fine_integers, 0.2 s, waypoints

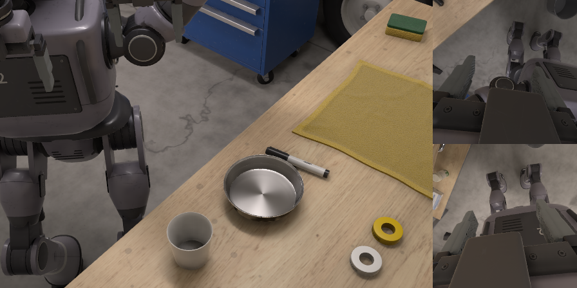R 274 53 237, 0 0 -100, 0 -100 0, 94. L 216 276 281, 2 0 -100, 3 -100 0, 89. Camera 933 335 754, -69 5 -72, 8 100 0
27384,5334,23746,-31410,-25,-9,9400,21630,27598,28089,-31375,-445,-240,8900

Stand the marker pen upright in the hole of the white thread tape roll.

27391,5355,23745,-31415,-22,-7,9400,22455,31215,26485,-31164,-2079,-1212,8000
